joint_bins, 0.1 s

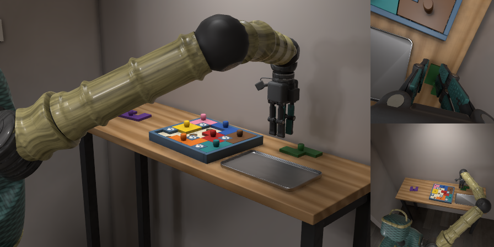R joints 133 47 36 84 -60 -76 -66, 815 -469 73, 0 0 -100, 100 -8 0, 27. Torso joints 480. Base. Camera -530 -1276 597, 71 63 -31, 66 -75 -1

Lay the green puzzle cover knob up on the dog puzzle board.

125 129 129 121 129 127 118 74 128 128 128 128
